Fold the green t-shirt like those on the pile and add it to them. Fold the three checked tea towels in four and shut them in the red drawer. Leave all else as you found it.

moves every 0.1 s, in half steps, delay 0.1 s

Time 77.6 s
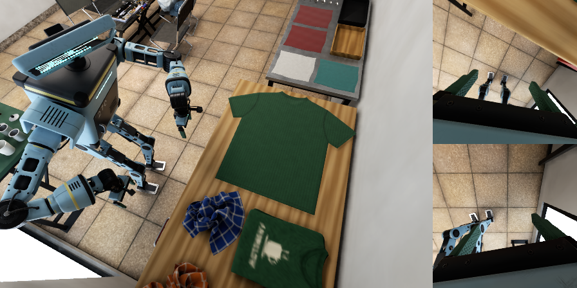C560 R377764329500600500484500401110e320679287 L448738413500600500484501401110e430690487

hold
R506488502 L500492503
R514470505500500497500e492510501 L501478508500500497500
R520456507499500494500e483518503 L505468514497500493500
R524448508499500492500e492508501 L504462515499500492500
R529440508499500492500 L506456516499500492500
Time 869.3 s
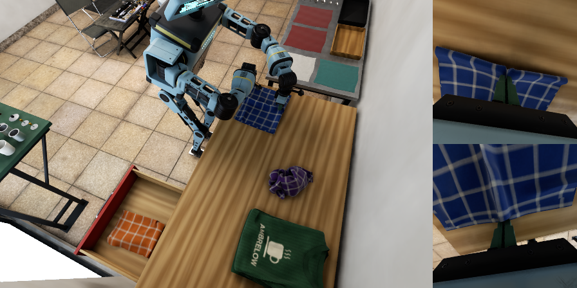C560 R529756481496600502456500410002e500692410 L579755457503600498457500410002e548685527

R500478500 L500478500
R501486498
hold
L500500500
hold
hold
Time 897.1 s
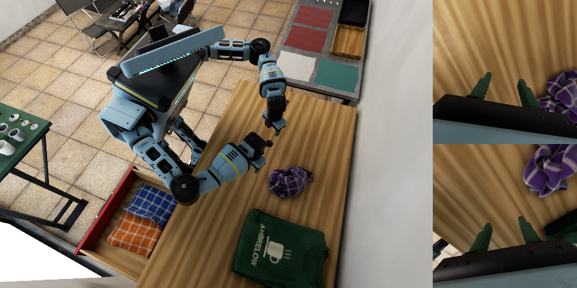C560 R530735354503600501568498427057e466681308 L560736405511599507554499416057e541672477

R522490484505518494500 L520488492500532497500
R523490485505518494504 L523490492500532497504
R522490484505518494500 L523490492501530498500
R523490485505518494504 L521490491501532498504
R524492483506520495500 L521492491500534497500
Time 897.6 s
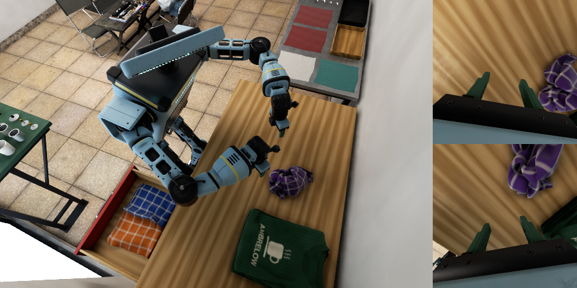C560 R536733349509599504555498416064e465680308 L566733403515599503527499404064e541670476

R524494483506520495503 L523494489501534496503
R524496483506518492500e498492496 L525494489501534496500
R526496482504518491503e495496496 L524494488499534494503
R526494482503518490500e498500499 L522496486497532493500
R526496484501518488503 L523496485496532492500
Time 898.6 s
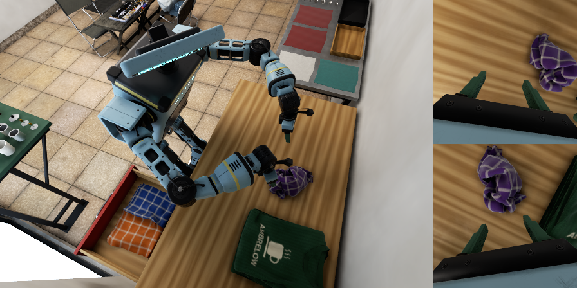C560 R550730340528596505522499403077e464681307 L579730395523597488464497407079e541670474

R525496486503516490500 L520496475496528492505
R525498486501516491500 L517498473496528492500
R523498485501514491504 L515498472496528492500
R523498485501514491500 L516498474497526493500
R522498486501514491500 L515498476496524495504
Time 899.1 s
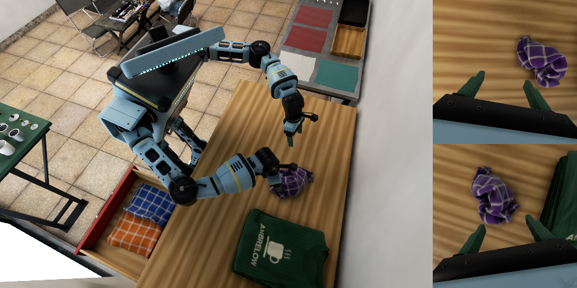C560 R557729335537593501507498400086e465682308 L584729387525594477439497421084e541672471

R523498489500512490500 L515498476495524494500
R521498488501512491503 L515498476495522494500
R520498490500512493500 L512498477496520495500
R517498490500510493500 L510500480499518494500
R516500492502510494500e505492504 L510500483499518494500
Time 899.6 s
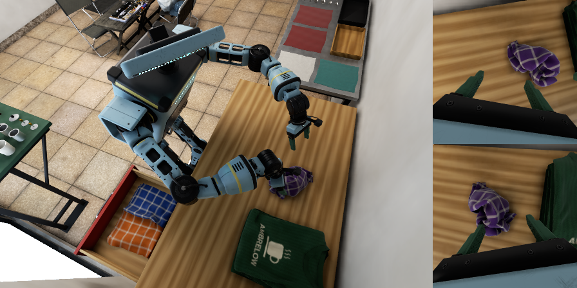C560 R563728332544590497495499400089e466683309 L588729381524592469423498436088e540674467

R513500492501508496500e505494504 L509498484498516496503
R508498496500504497500 L505498489497508498500
hold
hold
hold
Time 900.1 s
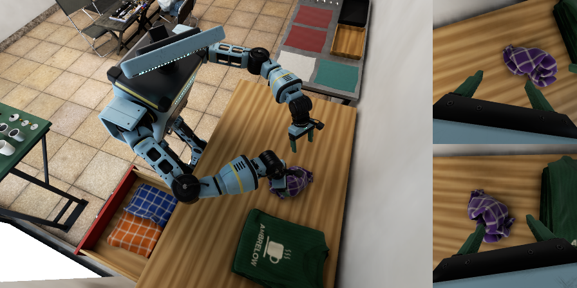C560 R566728330547588495489500401089e467682310 L590728377523591465417500445091e539675464

hold
hold
R500502497497494500500
R499506494494488501497
R499508494493484503500
R498508496492480504497
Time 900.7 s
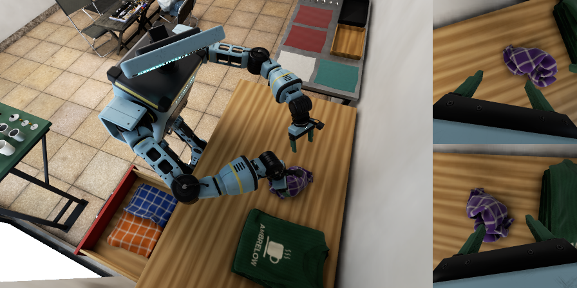C560 R566729330546588495495497400086e467682310 L590728377523591465417500445091e539675464

R498508496491478506500
R499510494489478505497
R497510493490476503500
R497512493489474505497
R499512492489472505500
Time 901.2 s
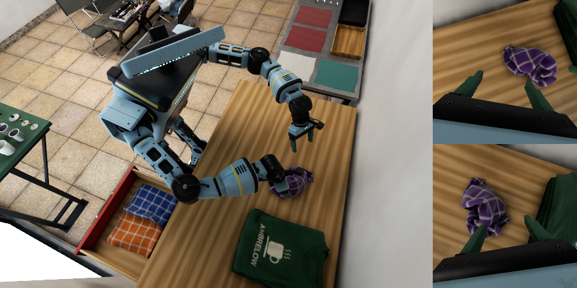C560 R565732328544590497517489402077e467682310 L590728377523591465417500445091e539675464

R499512494489472505496
R497514493486472505500
R497514493486470505497
R497514493486470505500
R499516494488470506496
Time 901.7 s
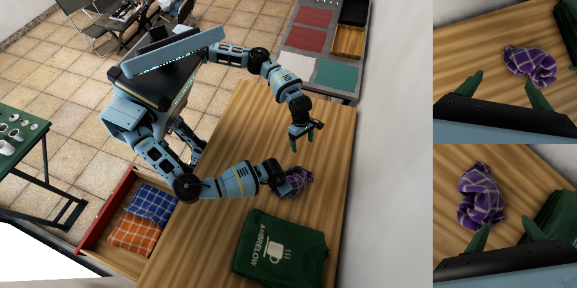C560 R564735326540592498544479413070e467683311 L590728377523591465417500445091e539675464

R498516496491470506500
R496516495494470508495e505496506
R496516495496470509500
R501514496494470508497
R500518497496472509500
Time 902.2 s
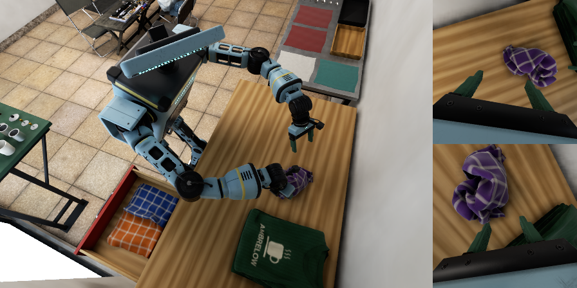C560 R564740325533594502569477431058e469683313 L590728377523591465417500445091e539675464

R500514497497474508497
R500514497495474506500
R498514496495474506497
R498514499497478508500
R500512500496480505500
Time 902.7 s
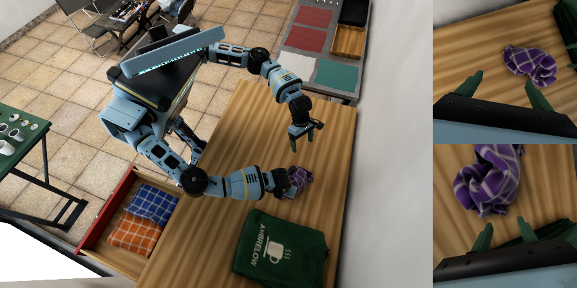C560 R564744324525597506586480452052e473684317 L590728377523591465417500445091e539675464

R500510497496482505500
R500510497498484506500
hold
R500502500500498500497
hold
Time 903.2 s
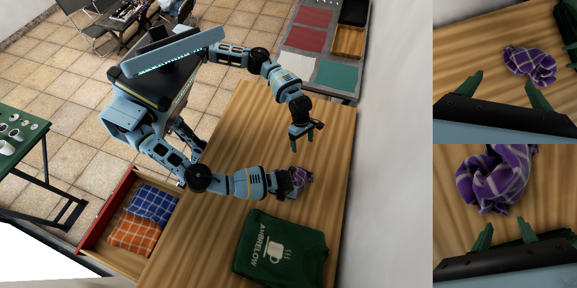C560 R564746324521598507592483464052e476685321 L590728377523591465417500445091e539675464

hold
hold
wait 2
R503512500504500498496
R507526500510498497491
R507534500514498498500
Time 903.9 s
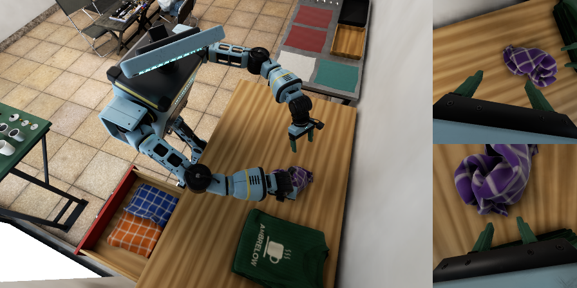C560 R564748324522597509592483464049e475686321 L590728377523591465417500445091e539675464

R507532500514498498490
R508528503508498499500
R505524506504500498500
R504522508
R505522506503500500500
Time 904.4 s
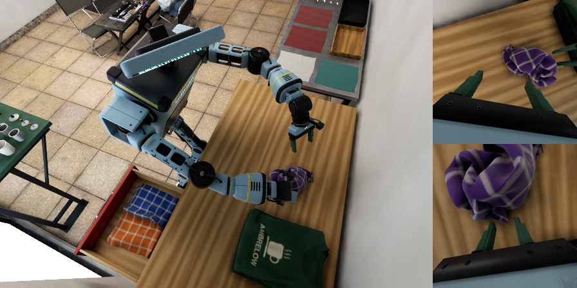C560 R566756325523596518592485464039e478691326 L590728378523591465417500445091e539675464

R507522507504498498500
R507522507
R505514504
R502504501
hold
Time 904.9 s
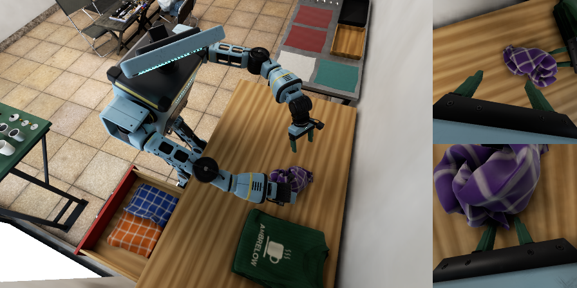C560 R567761326524595520592484464039e481693332 L590728378523591465417500445091e539675464

hold
R500500500500500500492
hold
hold
hold
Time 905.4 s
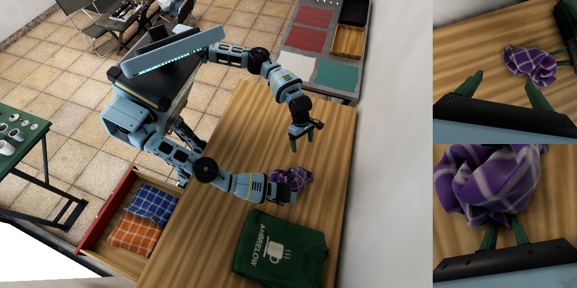C560 R567761326524595520592484464031e480693332 L590728377523591465417500445091e539675464

R500500500500500500494
hold
R500500500500500500494
hold
R500502500500500500492
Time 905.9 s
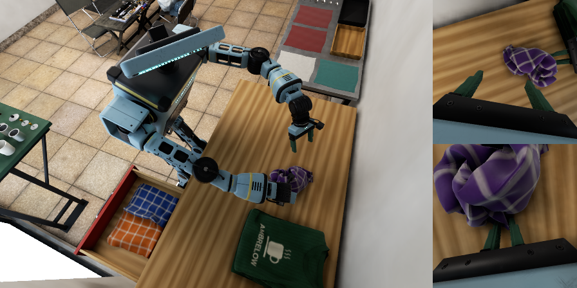C560 R567761326524595520592484464019e480693332 L590728377523591465417500445091e539675464

hold
hold
hold
R500500500500500500496
hold
R500500500500500500503
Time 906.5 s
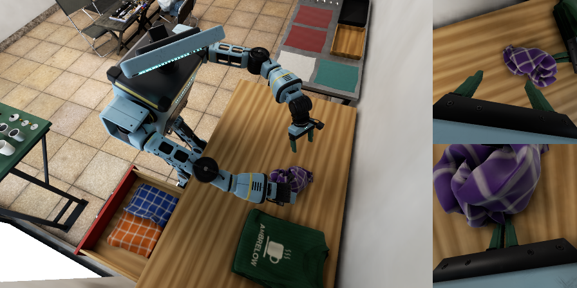C560 R567761326524595520592484464005e480693332 L590728377523591465417500445091e539675464

hold
R500500500500500500495
hold
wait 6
R497484498498500499500 L496496516498498499496
R494466495495502496500 L490492535498494499491e511486550
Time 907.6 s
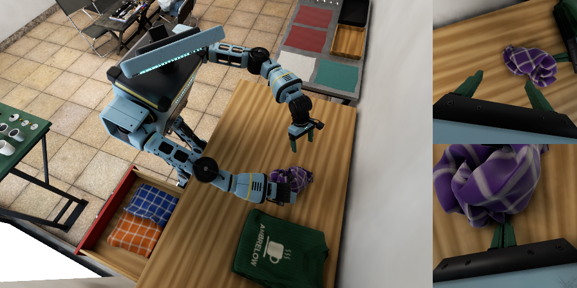C560 R567761326524595520592484464002e480693332 L590728377523591465417500445091e539675464

R491452496494502495500e469478441 L483490547497490498500
R489448502494500495500 L479488554495488496493
R486444505492500494500 L477488560495488496500
R487440508489502495500 L474488560495488496494
R485434514489502495500 L468486561495486496500
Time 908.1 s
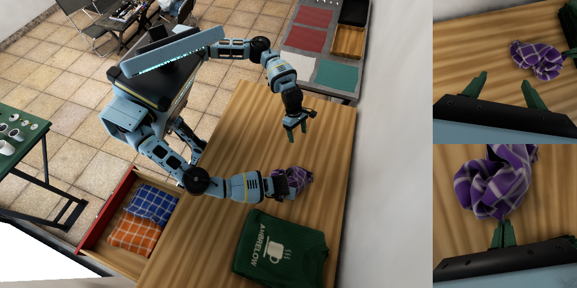C560 R565749326528595513591478464002e472688318 L585726390529588464422500437075e542671482

R485434521489502495500 L464486560494486495494
R486436522489502495500e488460479 L462488559493490493500
R484436523488502496500 L459488560493492493495
R482436522488502496500 L457488556491494491500
R482440522491502496500 L457490550491494491495
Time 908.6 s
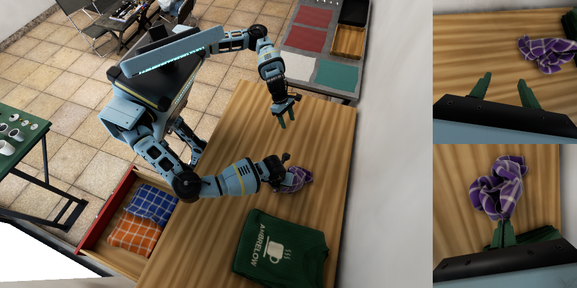C560 R560730331534594502588469465002e468678310 L575722407539584462430500429058e540670504

R483444520494502495500 L457490546493494493500e482496556
R486450517492502497500 L459492540495496494497
R487458515494502498500 L464494533495496494500
R489464515497502498500 L471492526496496495500
R493480507 L484498516498498499500
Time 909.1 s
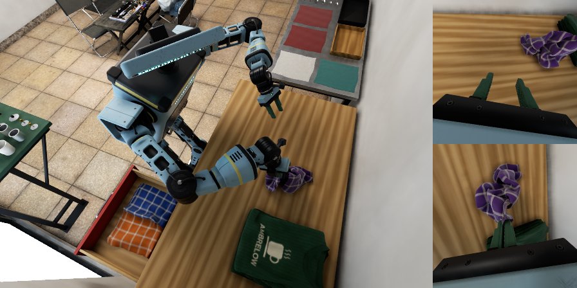C560 R556716336537593494587463466002e466671308 L563719419547577458433500426050e534671519

L495500504
hold
hold
R500500500498500499500
hold
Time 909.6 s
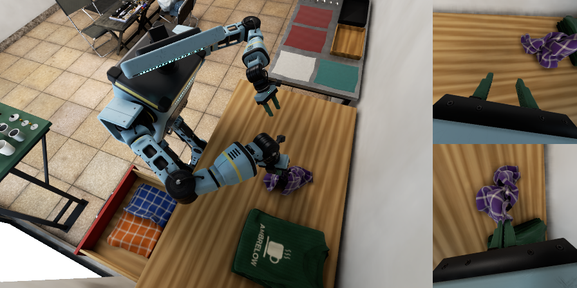C560 R555713337537593493586463465002e466670308 L561718421548577458434500425050e534671521

R500500500
hold
hold
hold
hold
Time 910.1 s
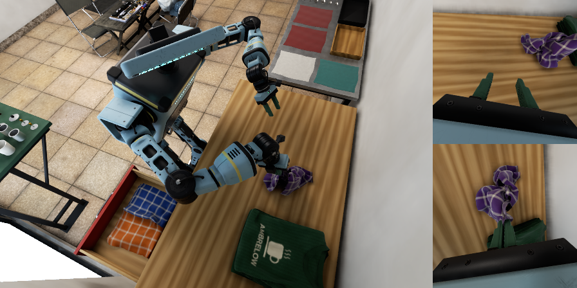C560 R555713337537592493586462466002e466670308 L561718421548577458434500425050e534671521

hold
R498484506 L499502502498502499500
R495468511498500499500e499478502 L496504505497504498500
R494456515497500498500e500470503 L494504505498504496500
R494452515497500498500 L494504505498502496500
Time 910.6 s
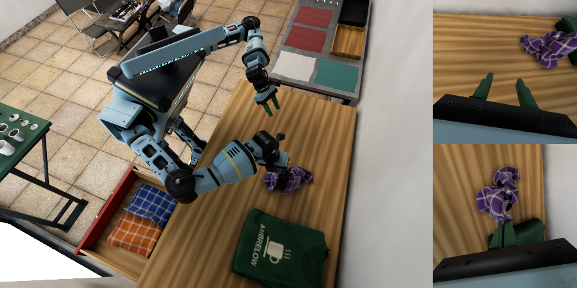C560 R554710338538592492586462466002e466667308 L561719421548576456433500426050e533671522

R491452516497500498500 L494506505495504496500
R493442517498500496500 L494502505495504496497
R490440520497500498500 L491504506496504495500
R492436521497502498500 L492506504496506495500
R494432523495502496500 L492506504495506496500
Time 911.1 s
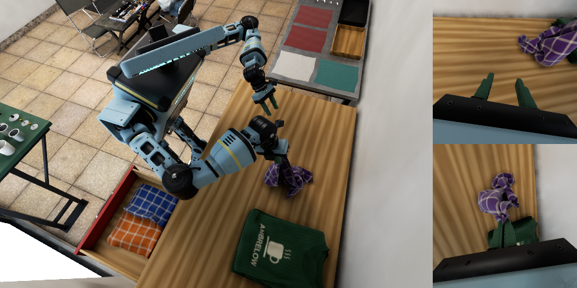C560 R552695343540591490585459467002e466660309 L559720423549573452430500429047e531673526

R492430524e504458515 L490504503495504496500
R491430526498500496500e503454517 L490504503496504495500
R492426524496502495500e503460517 L490506503495506494500
R493426527e508462523 L489506502494506495500
R493430530497500498500e512464528 L488508503495506496497
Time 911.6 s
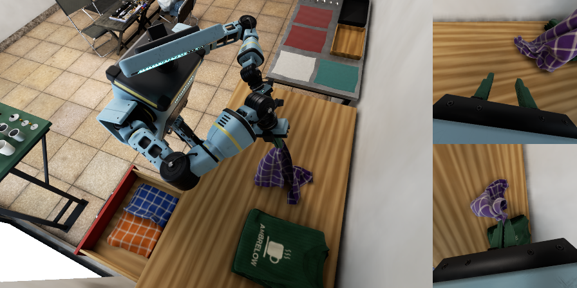C560 R550675350544589486583454467002e467649313 L556721423550568446426500432047e528675530

R493416530496500495500e507448532 L491498499495506494500
R493426530497502498500 L488508499495508496500
R495422528497502498500 L488504499494508495500
R495424528497500498500 L488506499495506496500
R496424526496500495500 L488504496495506496500
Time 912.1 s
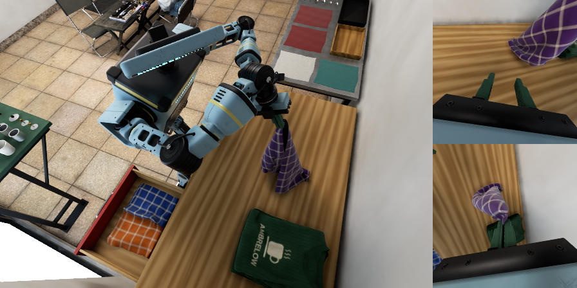C560 R548655358545588483582452468002e469637322 L553723424549563439422500437044e526677533

R494426525 L488504496495508496500
R494426525 L488504496495508496500
R495428524498500496500 L489504495495508496497
R495432521e494458540 L489504492497506498500
R494436518e491456543 L489504492497506498500
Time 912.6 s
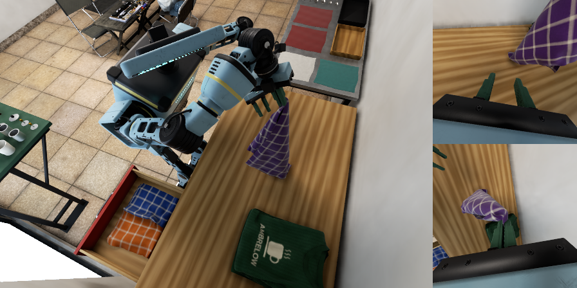C560 R546634365547586482580449469002e470626333 L550724422546558433418500443041e524679535

R496438519500500497500e494464545 L489502492495506496500
R497442518 L490502493497506498500
R496446516 L493502493497504498500
R497450515500502497500 L493502493497504498500
R496456512498502496500 L492502494497504498500
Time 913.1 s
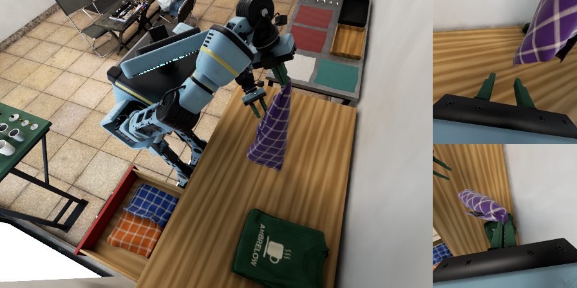C560 R545617370548586482580448469002e468617345 L547724420544555429415500447041e524681535

R497462510 L494502495498504499500
R498478506 L495502496
L498500499
R501500498
L500500500498500499500
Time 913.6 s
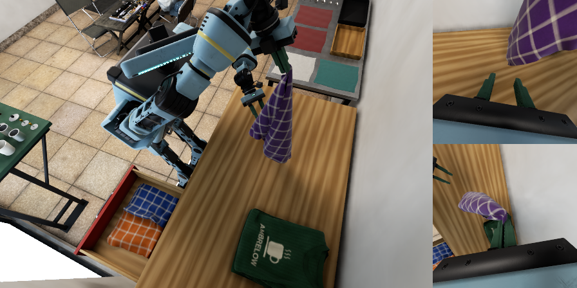C560 R544610373549585480579447469002e467613353 L545725419543554427414500449041e524682535

L500500500
hold
hold
hold
hold
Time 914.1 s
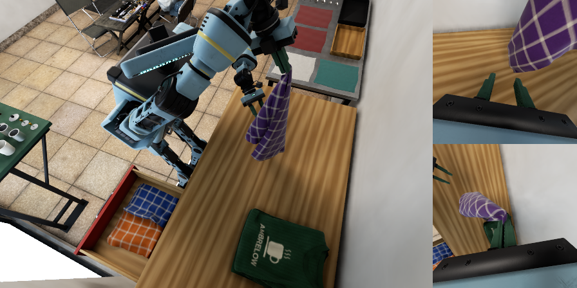C560 R544610372549585480579447469002e467613353 L545725419543553427414500449041e524682535

hold
hold
hold
hold
hold
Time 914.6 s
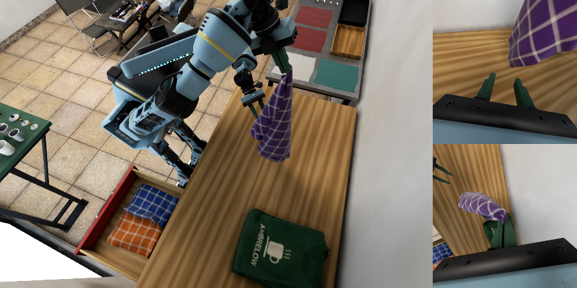C560 R544610372549585480579447469002e467613353 L546725419543553427414500449041e524682535

hold
hold
hold
hold
hold
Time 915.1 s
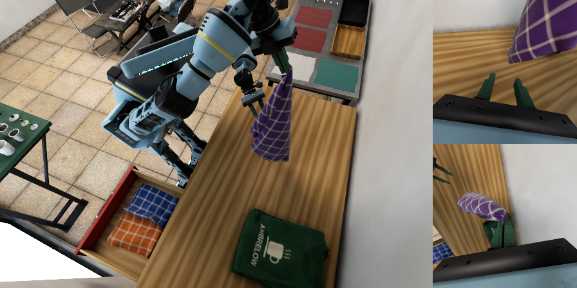C560 R544610372549585480579447469002e467613353 L545725419543553427414500449041e524682535

hold
hold
hold
hold
hold
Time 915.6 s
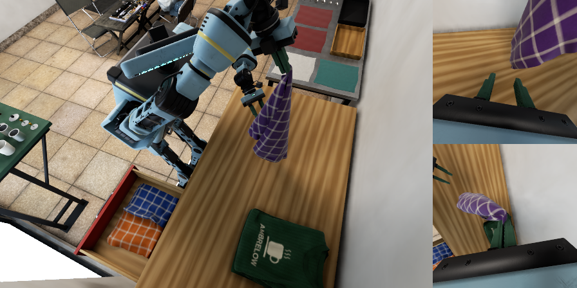C560 R544610372549585480579447469002e467613353 L545725419543553427414500449041e524682535

hold
hold
hold
hold
hold
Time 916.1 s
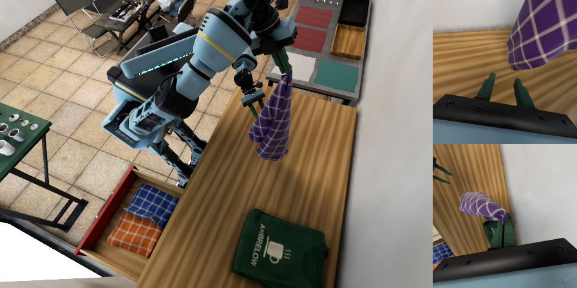C560 R544610372549585480579447469002e467613353 L545725419543553427414500449041e524682535

hold
hold
hold
hold
hold
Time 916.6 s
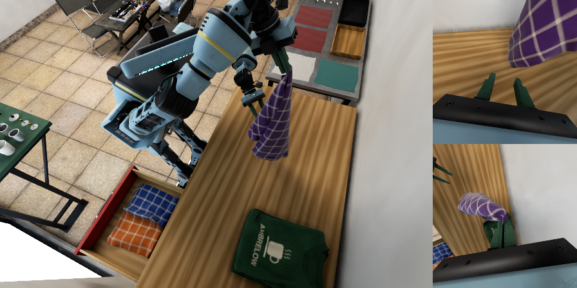C560 R544610372549585480579447469002e467613353 L545725419543553427414500449041e524682535

hold
hold
hold
hold
hold
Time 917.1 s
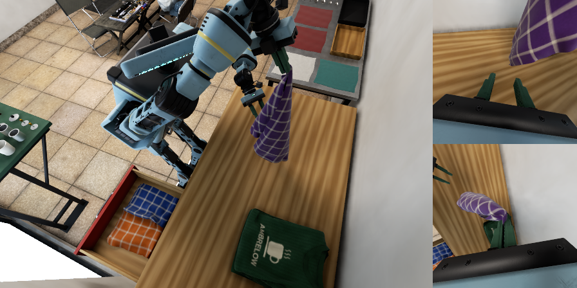C560 R544610372549585480579447469002e467613353 L545725419543553427414500449041e524682535

hold
hold
hold
hold
hold
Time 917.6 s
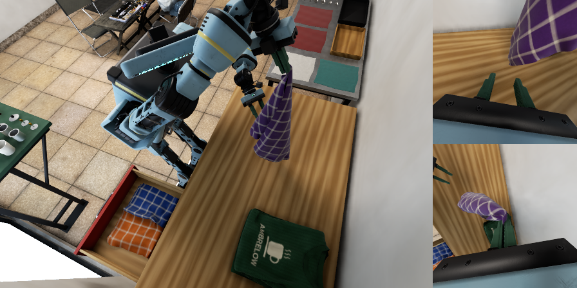C560 R544610372549585480579447469002e467613353 L545725419543553427414500449041e524682535

hold
hold
hold
hold
hold
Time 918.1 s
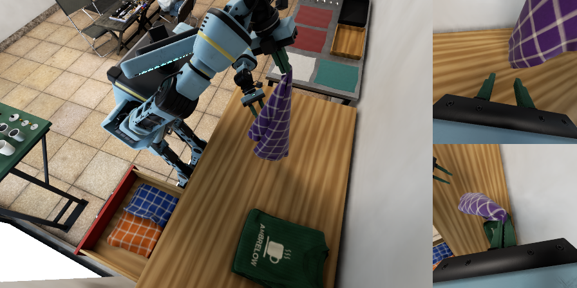C560 R544610372549585480579447469002e467613353 L545725419543553427414500449041e524682535

hold
hold
hold
hold
hold
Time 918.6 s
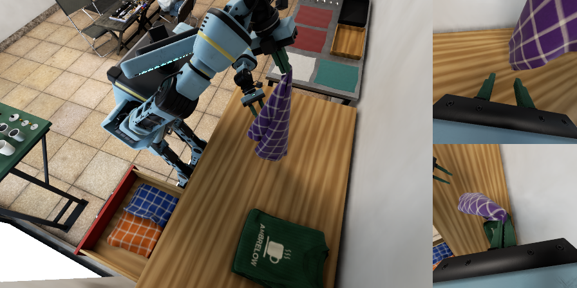C560 R544610372549585480579447469002e467613353 L545725419543553427414500449041e524682535

hold
hold
hold
hold
hold
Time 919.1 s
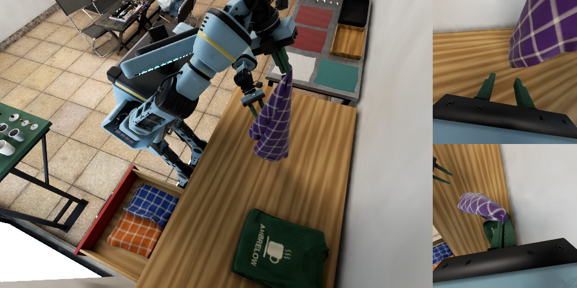C560 R544610372549585480579447469002e467613353 L545725419543553427414500449041e524682535

hold
hold
hold
hold
hold
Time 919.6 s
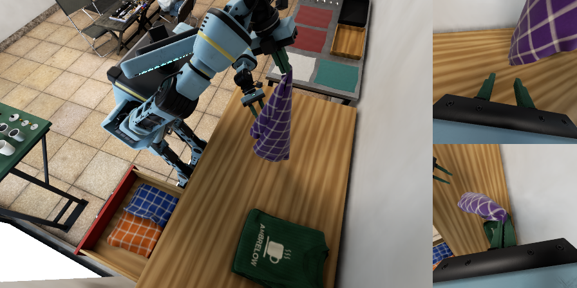C560 R544610372549585480579447469002e467613353 L545725419543553427414500449041e524682535

L492502487497498498500
L482506474494496495500
L474506464490496493500e516532465
L470504456487494491503e519540457
L468504452484492491500
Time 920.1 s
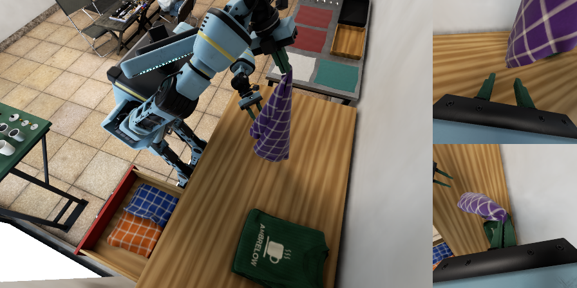C560 R544610372549585480579447469002e467613353 L542726414546548426415500447041e526687531

L466504448484492491500
L467500447485492489500
L467496444485490489500
L464496440485490489500e505560415
L466496438488490489503e503554411
